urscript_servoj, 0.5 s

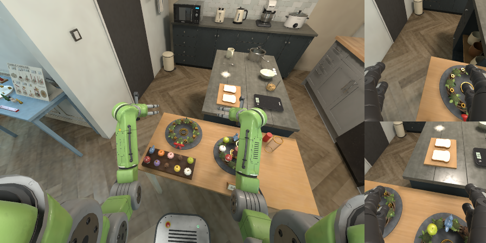R joints 8 -11 50 84 32 -87 108, 648 -250 1128, 77 0 -64, 0 -100 0, 126, tips 18 -74 147, 18 74 147, -18 74 147, -18 -74 147. L joints 8 1 29 99 35 -95 112, 649 251 1129, 76 0 -65, 0 -100 0, 126, tips 18 74 147, 18 -74 147, -18 -74 147, -18 74 147. Torso joints 840. Base. Head 3 50. Camera 109 7 1682, 63 3 -77, 5 -100 0
servoj([0.1437, -0.1914, 0.8767, 1.4630, 0.5598, -1.5247, 1.8922]) # right
rq_move(0) # right
set_thumb([0.018, -0.074, 0.147]) # right
set_index([0.018, 0.074, 0.147]) # right
set_middle([-0.018, 0.074, 0.147]) # right
set_ring([-0.018, -0.074, 0.147]) # right
servoj([0.1365, 0.0153, 0.5091, 1.7193, 0.6035, -1.6505, 1.9584]) # left
rq_move(0) # left
set_thumb([0.018, 0.074, 0.147]) # left
set_index([0.018, -0.074, 0.147]) # left
set_middle([-0.018, -0.074, 0.147]) # left
set_ring([-0.018, 0.074, 0.147]) # left
set_torso([0.840])
set_base([0.000, 0.000, 0.0000])
set_head([0.0500, 0.8813])

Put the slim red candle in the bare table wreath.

servoj([0.1369, -0.2066, 0.8846, 1.4795, 0.5566, -1.5315, 1.8996]) # right
servoj([0.1462, 0.0045, 0.5136, 1.7319, 0.6139, -1.6558, 1.9557]) # left
set_base([0.036, -0.039, -0.2060])
